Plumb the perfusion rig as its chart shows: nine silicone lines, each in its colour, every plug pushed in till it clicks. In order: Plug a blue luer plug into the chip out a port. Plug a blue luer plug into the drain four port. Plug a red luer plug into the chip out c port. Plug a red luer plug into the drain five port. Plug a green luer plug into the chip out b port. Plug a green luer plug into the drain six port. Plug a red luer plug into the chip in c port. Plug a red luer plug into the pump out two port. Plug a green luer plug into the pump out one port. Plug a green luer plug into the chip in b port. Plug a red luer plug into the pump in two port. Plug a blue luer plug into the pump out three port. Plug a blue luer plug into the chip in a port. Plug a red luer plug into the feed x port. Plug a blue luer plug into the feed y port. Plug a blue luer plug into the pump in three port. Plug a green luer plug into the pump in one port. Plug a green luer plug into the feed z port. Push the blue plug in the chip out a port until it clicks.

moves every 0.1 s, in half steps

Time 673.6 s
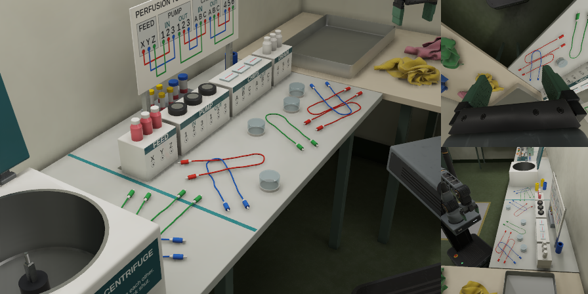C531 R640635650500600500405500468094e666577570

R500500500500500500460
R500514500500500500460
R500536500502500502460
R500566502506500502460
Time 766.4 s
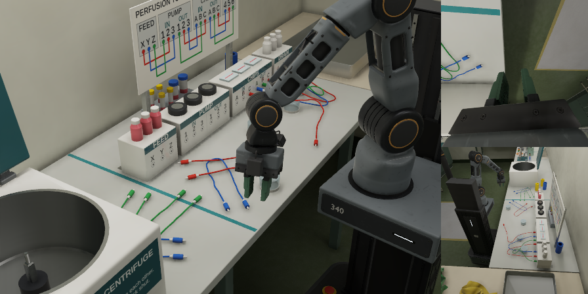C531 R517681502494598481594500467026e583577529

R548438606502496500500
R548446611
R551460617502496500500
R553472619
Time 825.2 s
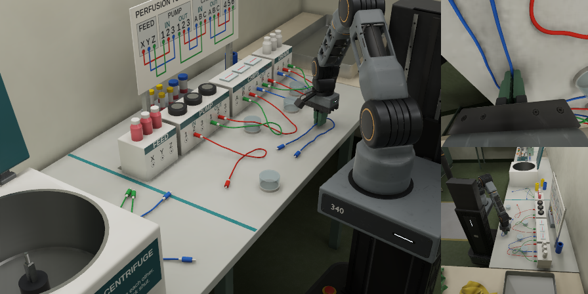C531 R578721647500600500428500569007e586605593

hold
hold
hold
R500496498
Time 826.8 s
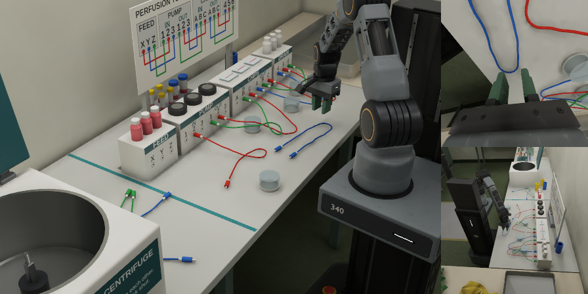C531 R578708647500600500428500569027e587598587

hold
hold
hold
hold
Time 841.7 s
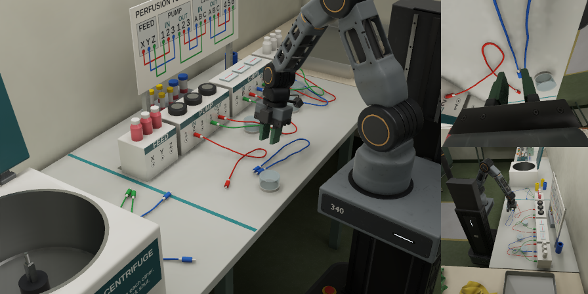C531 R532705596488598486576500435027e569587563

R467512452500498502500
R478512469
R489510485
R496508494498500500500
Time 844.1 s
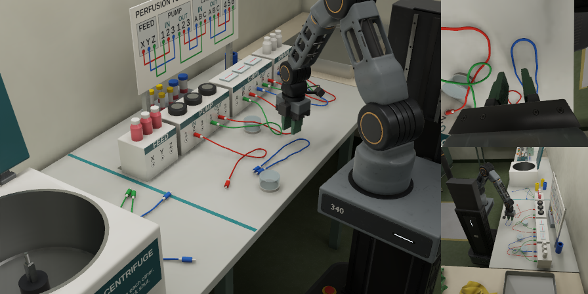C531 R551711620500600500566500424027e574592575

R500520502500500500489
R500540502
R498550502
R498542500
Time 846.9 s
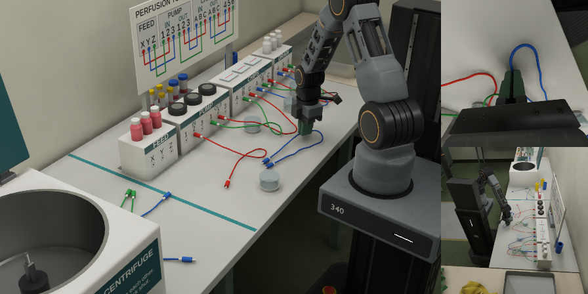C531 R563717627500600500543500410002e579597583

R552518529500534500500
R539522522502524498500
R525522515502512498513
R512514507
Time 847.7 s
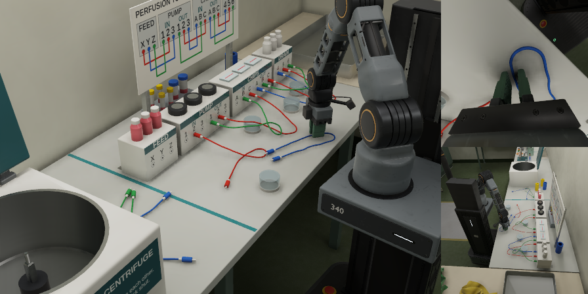C531 R573723633500600500523500403015e583601588

R500496500
R500480498
R500462498500500500511
R500448500
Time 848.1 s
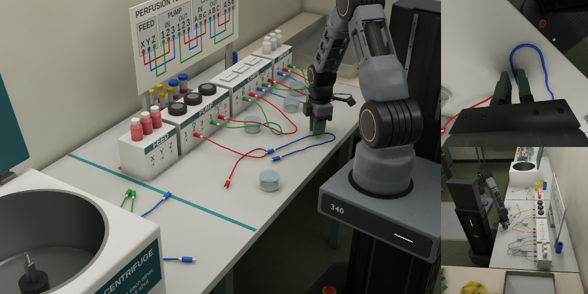C531 R573719633500600500523500403015e583598586

R500446500
R500464500
hold
hold
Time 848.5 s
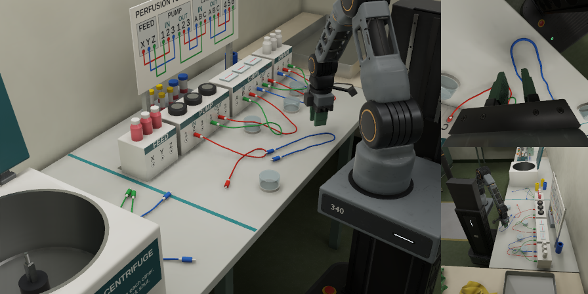C531 R573711633500600500523500403026e584594581

hold
hold
R483488489500496502500
R463478476498492506500
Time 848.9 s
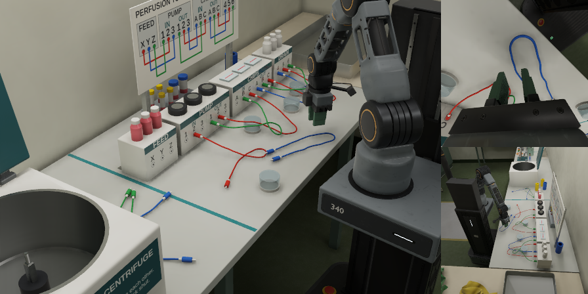C531 R571710632499600500524500403026e584594581

R438472459497482510500
R419474446495474512500
R404482437495468516500
R400494433493468516500
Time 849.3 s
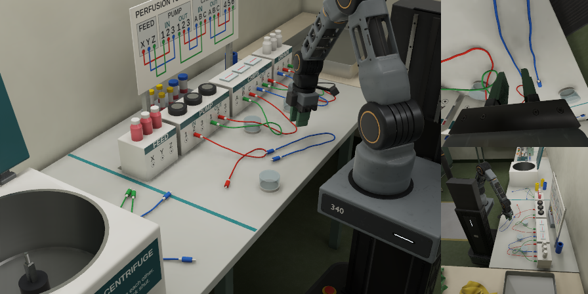C531 R553705620490599496542500409026e580589573

R412504439493472514500
R427508450493478512500
R446510463494488508500
R463510476496494504500
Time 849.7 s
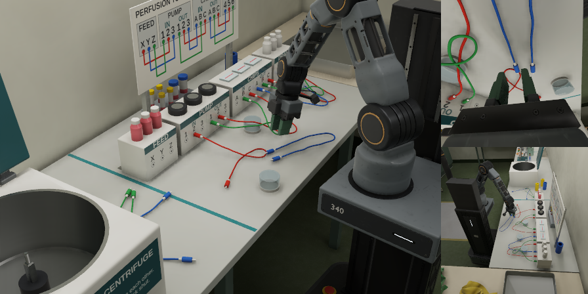C531 R540706611484598490553500415026e574590571

R481510487
R494510496
hold
hold
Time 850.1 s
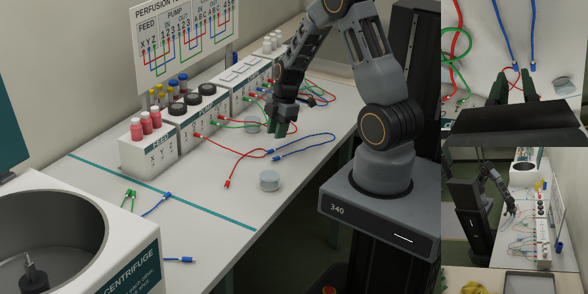C531 R538708610484598489554500416026e572591572

hold
R498518498502496500500
R494536496502494500500
R492548494500492500500
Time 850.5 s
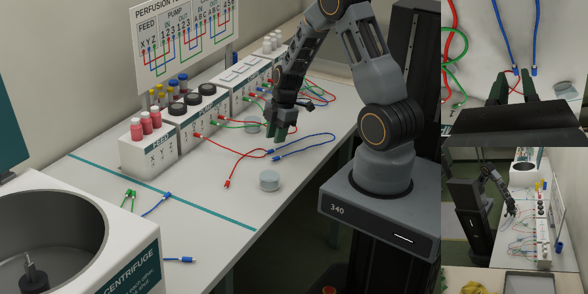C531 R537713609484598489557500418026e570593574

R492550494500492500500
R494542494
R496528496
R498516500
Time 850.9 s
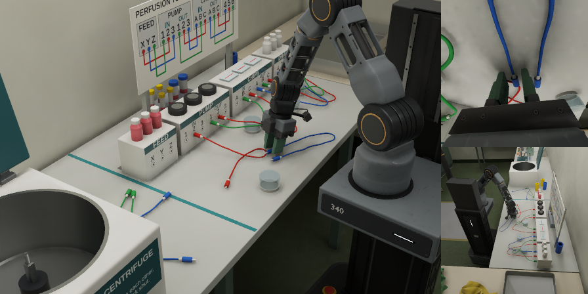C531 R536721608485598489559500419026e566598578

R500512500
hold
R500502500
R500502500500500500473
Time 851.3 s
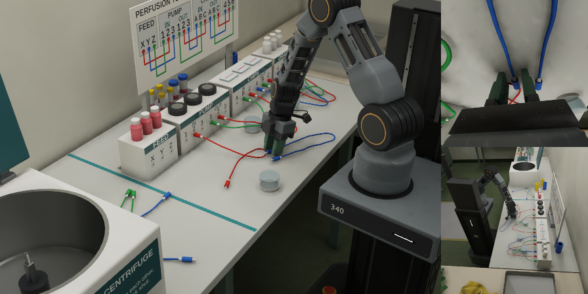C531 R536722608485598489559500419027e566598579

hold
hold
R500504500
hold
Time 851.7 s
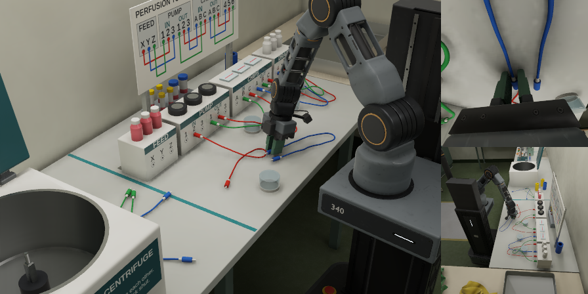C531 R536722608485598489559500419012e566598579

hold
hold
hold
hold
hold
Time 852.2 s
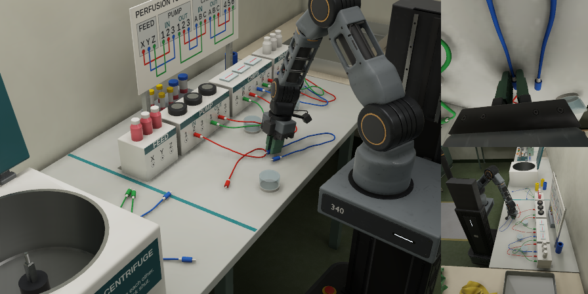C531 R536722608485598489559500419011e566598579

R496482506
R493462516
R483444547
R470440578500502500500
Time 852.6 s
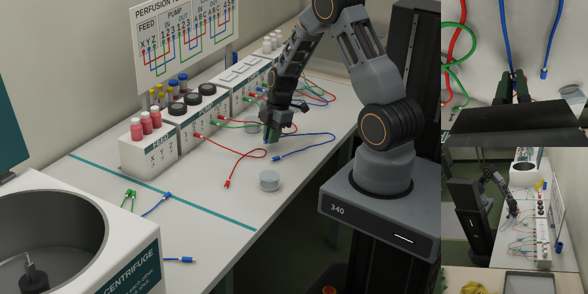C531 R533713615484598489559500419011e568596577

R465448594498516500500
R465460590500536500500
R470470578500560500500
R477478563500578500500
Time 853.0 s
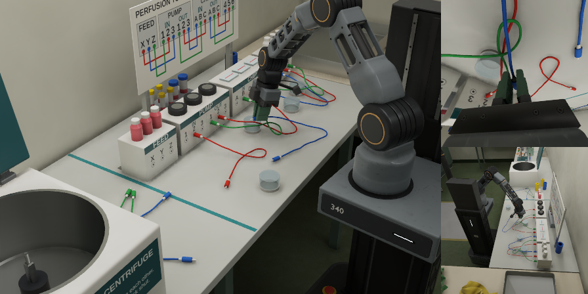C531 R527706631483598492538500407011e567599581

R483482555500588500500
R485486551502590500500
R481492547502590500500
R470502542500584502500
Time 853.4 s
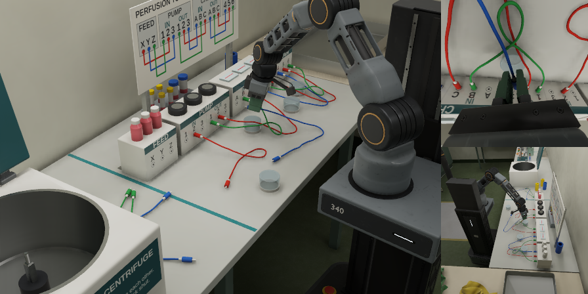C531 R523703643482598506467500406011e566601582

R454514529500562502500
R439524517500538500500
R447528513500518500500
R463524514
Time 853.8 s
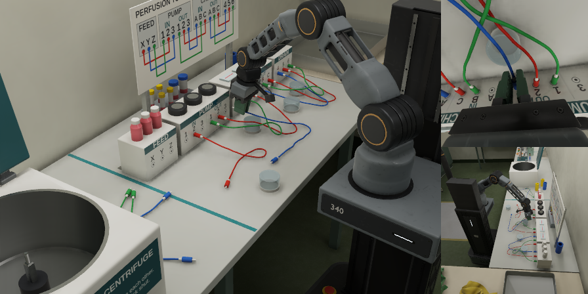C531 R512708648485598510444500417011e559609585

R479514513
R486504509
hold
hold
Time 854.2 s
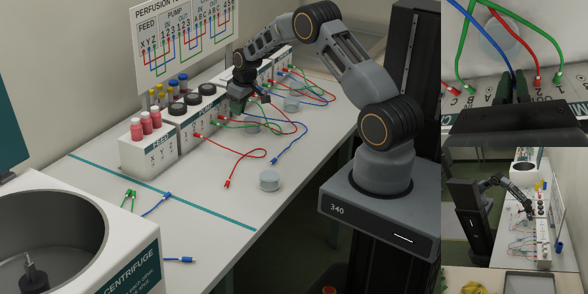C531 R510709649484598511444500417011e557612587

hold
hold
R500500500
hold
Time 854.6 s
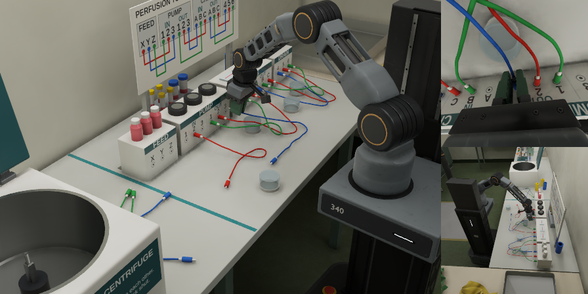C531 R510709649484598511445500417011e558612587

hold
R496510500496500494500
R494520500493500488500
R494518502
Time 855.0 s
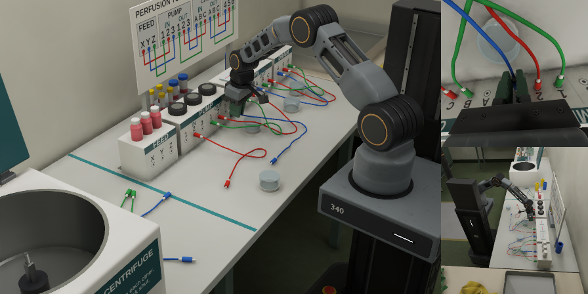C531 R509712649489599508445500417011e556615588

R496510502498500496500
R498504502
R494502504
R490500507
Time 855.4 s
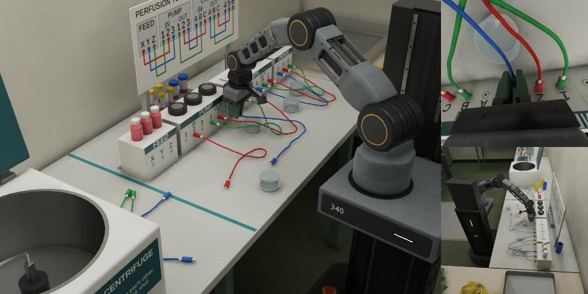C531 R508713650490599507445500417011e555617588

R488498509
R490500507
hold
hold
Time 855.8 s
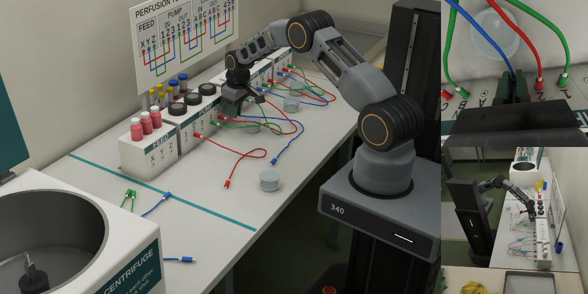C531 R507713651490599507445500417011e554619589

hold
R485498511
R473498518
R471498520
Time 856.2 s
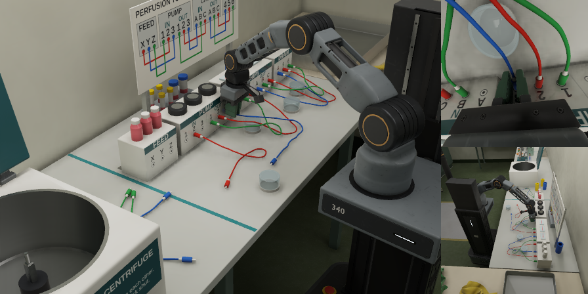C531 R506713652490599507444500417011e553620590

R473498520
R477500517
R481500513
R490500507
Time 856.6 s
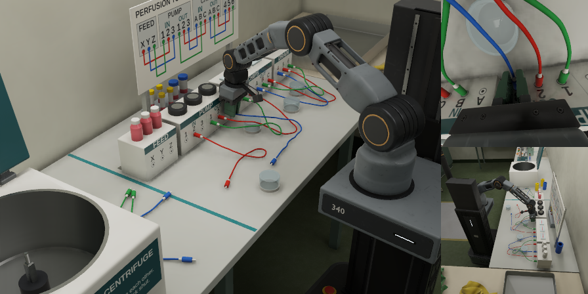C531 R505713652490599506445500417010e553621590

R502500500
R504500498
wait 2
R502500498500500500510
R502496498500500500516
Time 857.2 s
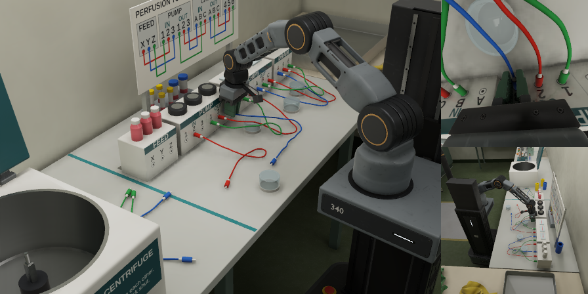C531 R505713652490599507444500417011e554620589

R510478491
R521458479500496500500
R541446450500478502500
R550460427502456502500
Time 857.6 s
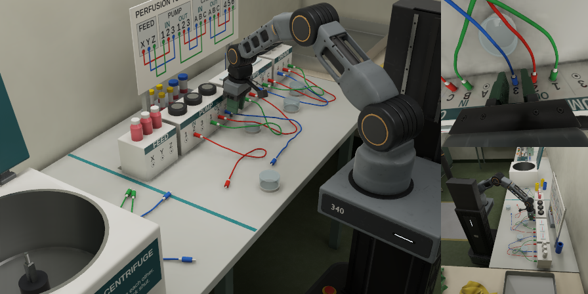C531 R509706647489599506450500414027e557611586

R552484419502436502500
R549496417500422502500
R546504419498414502500
R540504422498410502500
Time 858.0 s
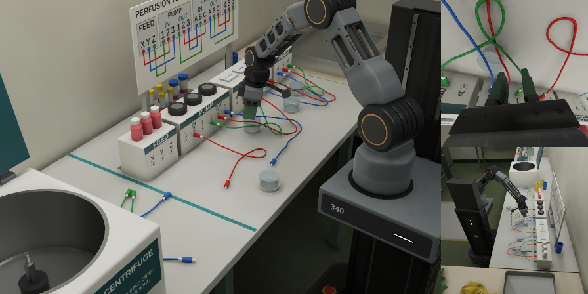C531 R520704630485599500500500400027e564598578

R538504424500412502500
R540506424500412502500
R542508420498412502500
R544508419496414502500
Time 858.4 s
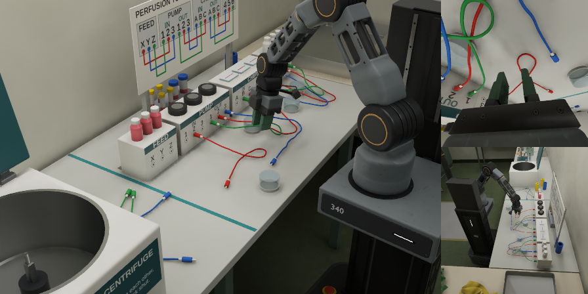C531 R527705616486599492553501415027e568593572

R540510424496426502500
R536510432498442500500
R529510444500462500500
R522508463500478500500
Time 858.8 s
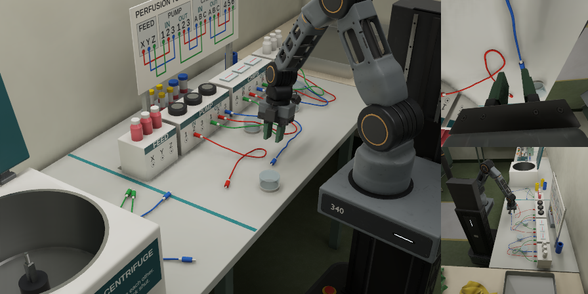C531 R535707601491598484587500451027e570589567

R511508479498490500500
R504508494
R500506500
hold
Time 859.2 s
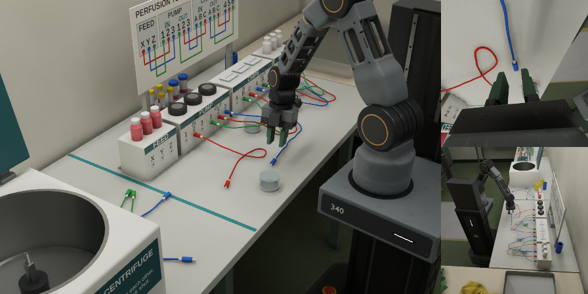C531 R537708597491598483590500457027e570589567

hold
R498518496
R498536494
R498548492
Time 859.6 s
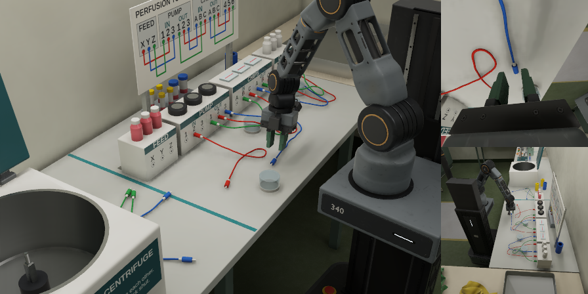C531 R537712596491598483590500456027e568591569

R498550492
R498540494
R500528496
R500518498
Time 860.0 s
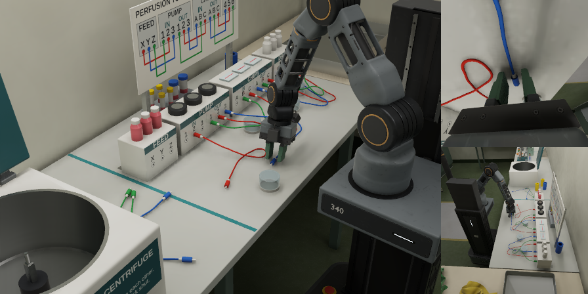C531 R536721595492598483590500456027e564595573

R500512500
hold
R500504500
R500504500500500500473
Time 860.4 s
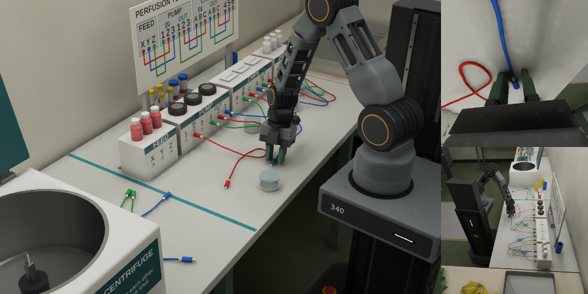C531 R536722595492598483590500456027e563596574

hold
hold
hold
hold
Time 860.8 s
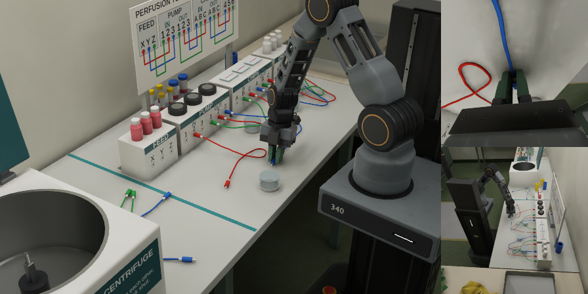C531 R537722595492598483590500456011e563596574

hold
hold
hold
R496484502
R492458508500504500500
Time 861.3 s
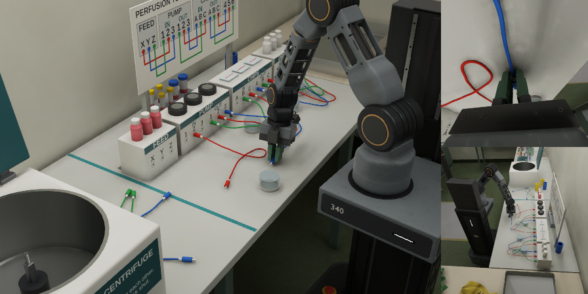C531 R536721595492598483590500456011e564596574

R485428523500518500500
R474412539500536500500
R465406554500552500500
R461408560500562500500
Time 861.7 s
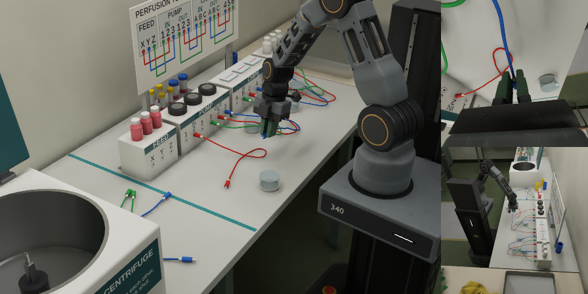C531 R530701604487598486573500432011e570589567

R462416566498568500500
R464426572498570500500
R467440584500574500500
R473456594500576500500
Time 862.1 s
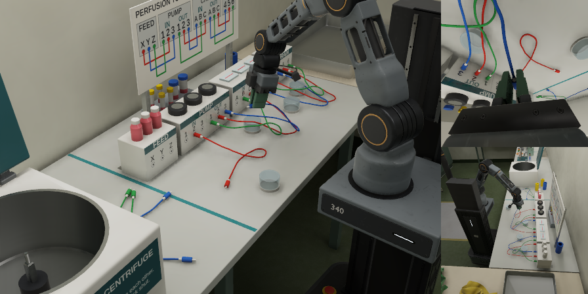C531 R523687621482598494530500405011e572588566

R480480601500574500500
R486502607500574500500
R494528605502572500500
R502548602502570502500
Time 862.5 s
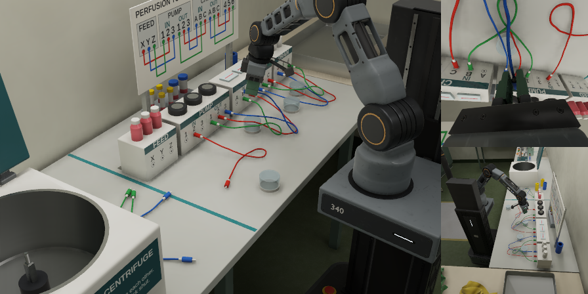C531 R520689643482598504478500403011e568595576

R507570596502564502500
R509582586500556500500
R504582570502538500500
R499574554502520500500
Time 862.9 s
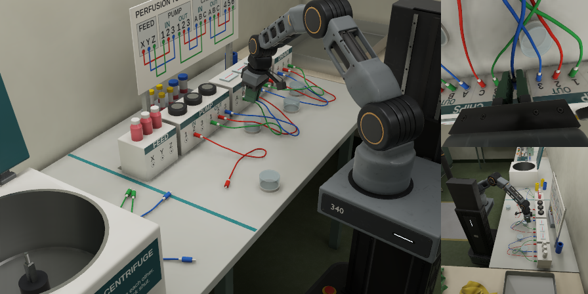C531 R522705659484598510446500416011e564610589

R496560536
R491544523
R489524511
R488510507
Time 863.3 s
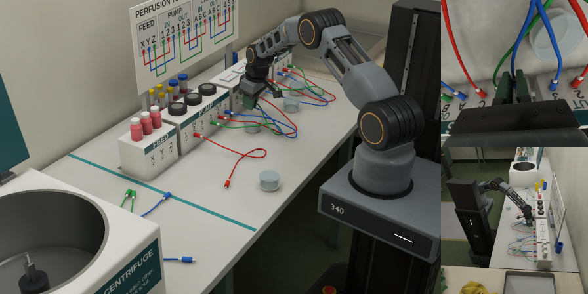C531 R520712664484598510444500417011e562619594

hold
hold
hold
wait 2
R496500502
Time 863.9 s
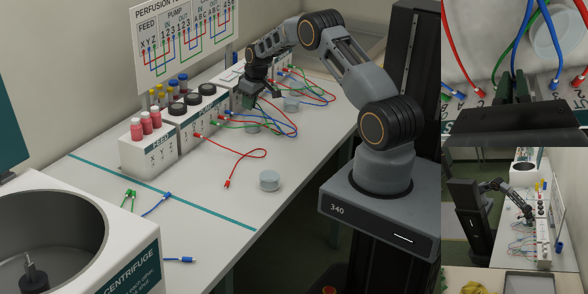C531 R519713664484598511445500417011e562620595

R490502505
R484502507498500498500
R484502509
R490500507
